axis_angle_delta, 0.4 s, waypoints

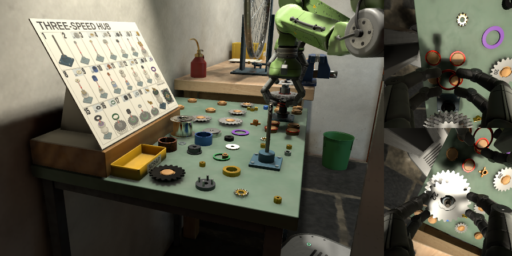R 256 0 946, 0 0 -100, 58 82 0, 68, tips 19 -42 146, 18 42 147, -18 42 147, -18 -44 147. L 198 132 880, 0 0 -100, 93 38 0, 22, tips 19 20 130, 18 -18 130, -18 -18 131, -18 19 131. Base. Camera -244 1046 1111, 64 -71 -30, -74 -67 1

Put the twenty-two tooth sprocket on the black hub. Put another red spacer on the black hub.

right position: 0.1 0.0 -0.6; rotation: -0.01 0.01 1.00 1.0; gripper: 5.3; thumb: 0.0 1.1 -0.1; index: 0.0 -2.0 -0.3; middle: 0.0 -1.9 -0.3; ring: 0.0 2.3 -0.3
left position: 0.0 0.0 0.0; gripper: 0.8; thumb: 0.0 -0.2 -0.1; index: 0.0 0.6 -0.2; middle: 0.0 0.5 -0.3; ring: 0.0 -0.6 -0.3
base: 0.0 0.0 0.0
